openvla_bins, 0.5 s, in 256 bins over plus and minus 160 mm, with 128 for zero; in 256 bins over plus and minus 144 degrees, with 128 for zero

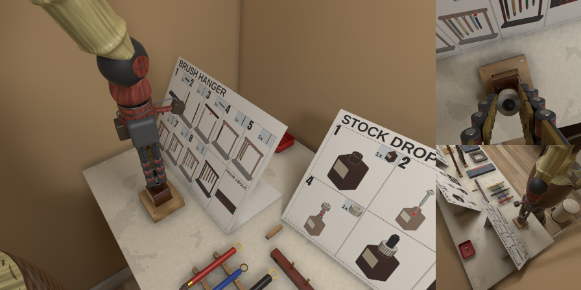R -152 64 628, 2 73 68, 40 62 -68, 27. Base. Camera 598, -2 -73 -68

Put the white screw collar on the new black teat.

128 135 135 128 128 128 0 128 128 128
